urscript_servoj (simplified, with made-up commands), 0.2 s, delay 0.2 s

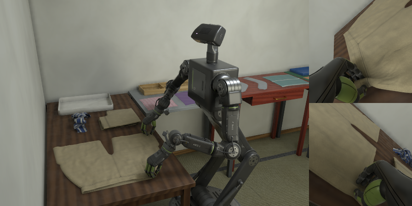R joints 2 52 -45 132 2 -71 64, 333 -203 15, 3 1 -100, 100 -1 3, 13, tips 16 35 123, 21 61 124, 4 65 124, -12 61 122, -27 63 109. L joints 1 17 -9 113 9 -74 16, 446 221 15, 2 -1 -100, -100 0 -2, 12, tips 16 -37 122, 20 -62 124, 4 -66 124, -12 -63 122, -28 -65 109. Torso joints 446. Base. Camera 846 1404 899, -30 -88 -37, -94 33 -1
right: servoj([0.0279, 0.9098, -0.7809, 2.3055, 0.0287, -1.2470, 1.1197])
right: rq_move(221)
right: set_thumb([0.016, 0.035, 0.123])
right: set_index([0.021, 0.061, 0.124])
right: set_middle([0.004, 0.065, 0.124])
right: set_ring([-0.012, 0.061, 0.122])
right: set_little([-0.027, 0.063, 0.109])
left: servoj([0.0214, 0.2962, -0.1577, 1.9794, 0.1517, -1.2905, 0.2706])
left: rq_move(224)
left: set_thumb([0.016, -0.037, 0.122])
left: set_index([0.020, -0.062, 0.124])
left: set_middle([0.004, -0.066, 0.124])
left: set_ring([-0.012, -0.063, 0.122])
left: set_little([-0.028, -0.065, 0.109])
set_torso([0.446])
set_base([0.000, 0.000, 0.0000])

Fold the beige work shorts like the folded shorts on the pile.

right: servoj([0.0336, 0.9039, -0.7822, 2.2899, 0.0359, -1.2431, 1.1151])
right: rq_move(255)
right: set_thumb([0.018, 0.053, 0.116])
right: set_index([0.020, 0.050, 0.121])
right: set_middle([0.004, 0.058, 0.123])
right: set_ring([-0.012, 0.059, 0.122])
right: set_little([-0.028, 0.060, 0.109])
left: servoj([0.0360, 0.2949, -0.1616, 1.9590, 0.1551, -1.3025, 0.2672])
left: rq_move(255)
left: set_thumb([0.018, -0.056, 0.114])
left: set_index([0.021, -0.049, 0.120])
left: set_middle([0.004, -0.059, 0.122])
left: set_ring([-0.012, -0.060, 0.122])
left: set_little([-0.028, -0.062, 0.109])
